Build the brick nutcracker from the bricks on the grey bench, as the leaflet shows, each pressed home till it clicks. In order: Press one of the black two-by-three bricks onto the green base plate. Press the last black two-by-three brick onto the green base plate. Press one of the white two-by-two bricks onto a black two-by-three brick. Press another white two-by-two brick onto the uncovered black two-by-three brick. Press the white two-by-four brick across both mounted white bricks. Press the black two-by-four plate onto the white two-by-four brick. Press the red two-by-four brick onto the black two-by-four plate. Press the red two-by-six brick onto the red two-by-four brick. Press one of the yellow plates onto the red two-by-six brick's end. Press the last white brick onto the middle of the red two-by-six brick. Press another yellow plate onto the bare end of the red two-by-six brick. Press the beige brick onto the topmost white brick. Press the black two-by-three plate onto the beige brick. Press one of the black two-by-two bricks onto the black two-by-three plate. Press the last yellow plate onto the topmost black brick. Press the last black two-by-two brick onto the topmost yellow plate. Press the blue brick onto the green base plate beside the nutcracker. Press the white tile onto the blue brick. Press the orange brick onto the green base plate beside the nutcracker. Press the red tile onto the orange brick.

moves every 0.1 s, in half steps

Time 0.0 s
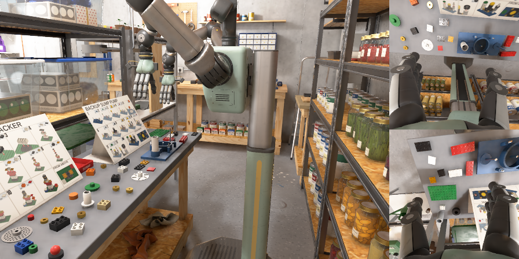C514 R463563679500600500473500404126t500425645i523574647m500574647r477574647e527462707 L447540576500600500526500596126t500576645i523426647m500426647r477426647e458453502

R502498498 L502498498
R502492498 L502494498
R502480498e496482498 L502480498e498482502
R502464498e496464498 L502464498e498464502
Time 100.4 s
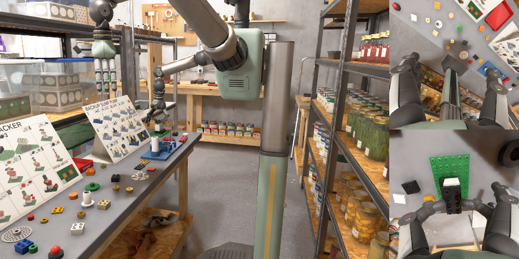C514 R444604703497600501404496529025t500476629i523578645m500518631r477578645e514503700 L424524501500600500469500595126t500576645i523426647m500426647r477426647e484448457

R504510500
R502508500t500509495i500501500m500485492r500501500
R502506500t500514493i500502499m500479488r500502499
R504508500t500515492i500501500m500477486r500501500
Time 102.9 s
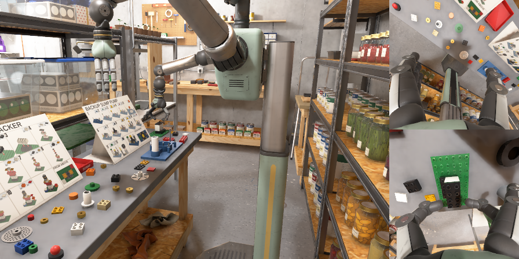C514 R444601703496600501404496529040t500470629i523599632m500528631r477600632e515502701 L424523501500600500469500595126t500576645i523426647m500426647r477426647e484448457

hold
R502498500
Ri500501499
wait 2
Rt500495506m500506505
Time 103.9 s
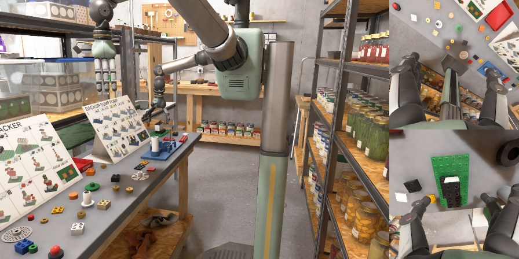C514 R444601703496600501404496529113t500437647i523602629m500567648r477602629e515502701 L424524501500600500469500595126t500576645i523426647m500426647r477426647e484448457

Rt500483499m500512499
hold
Rt500496499
R502496500t500500499m500499500
R502486500t500505499m500495500
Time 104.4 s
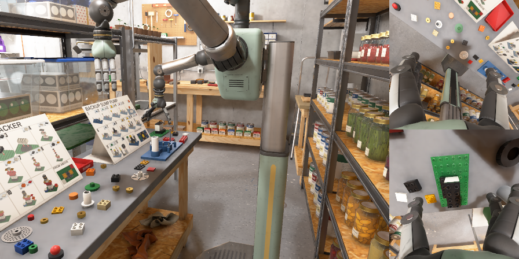C514 R444601703496600501404496529126t500426645i523602629m500572647r477602629e515502701 L424524501500600500469500595126t500576645i523426647m500426647r477426647e484448457

R502474498t500508500m500492500
R504466496t500510500m500490500
R507466489t500510500m500490500e504480502
R516478469t500509500m500489500
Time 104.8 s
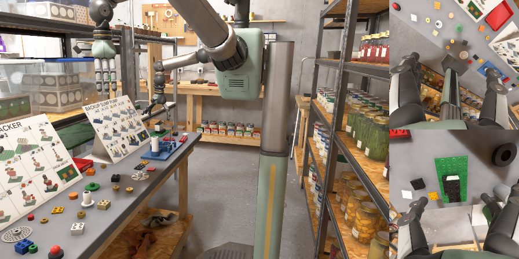C514 R445594701496600501404496529105t500437646i523602629m500560647r477602629e517499702 L424523501500600500469500595126t500576645i523426647m500426647r477426647e484448457

R526496448t500507499m500489499
R533510431498500498500t500506499m500489499
R536514419t500506499m500496500
R540518409500500498500t500507500m500496501
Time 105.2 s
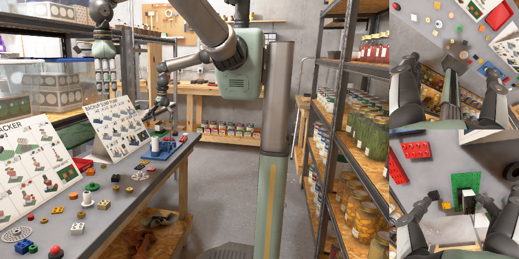C514 R452596686497600501404497529088t500445645i523602629m500550646r477602629e520500704 L424524501500600500469500595126t500576645i523426647m500426647r477426647e484448457

R542522407500500496500t500508500m500497500
R540524411t500502501i500499501m500487500r500499501e487512493
R538524417498498498500t500498500i500501500m500499500r500501500e487510493
R531522430t500500499m500501500
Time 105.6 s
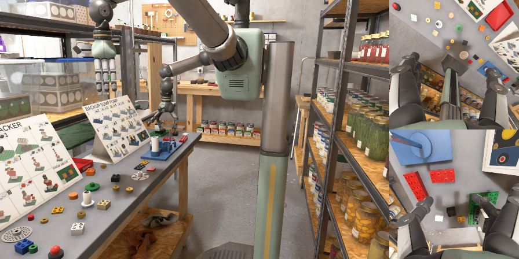C514 R460602667499600501404499528079t500447645i523603629m500544647r477603629e519503703 L424524501500600500469500595126t500576645i523426647m500426647r477426647e484448457

R526524444498500498500t500502500m500503500
R519526461t500504500m500502500
R512528477
R509524489
